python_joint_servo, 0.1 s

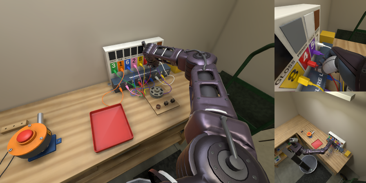R joints 89 60 -102 64 57 -63 134, 600 -495 129, 58 4 -81, -21 -96 -20, 0, tips 13 31 105, 13 47 106, 6 36 63, -8 34 56, -17 33 50. Torso joints 675. Base. Head -37 46. Camera 115 -26 550, 56 -43 -71, -60 -80 1
arm.servo_j([1.558, 1.043, -1.780, 1.122, 0.997, -1.103, 2.342])
arm.gripper.move(0.000)
arm.move_thumb(0.013, 0.031, 0.105)
arm.move_index(0.013, 0.047, 0.106)
arm.move_middle(0.006, 0.036, 0.063)
arm.move_ring(-0.008, 0.034, 0.056)
arm.move_little(-0.017, 0.033, 0.050)
torso.move(0.675)
base.move(0.000, 0.000, 0.000)
head.move(-0.644, 0.803)

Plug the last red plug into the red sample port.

arm.servo_j([1.556, 1.037, -1.778, 1.111, 0.999, -1.100, 2.338])
arm.move_thumb(0.014, 0.048, 0.099)
arm.move_index(0.016, 0.029, 0.099)
arm.move_middle(0.006, 0.036, 0.060)
arm.move_ring(-0.008, 0.034, 0.054)
arm.move_little(-0.017, 0.033, 0.048)
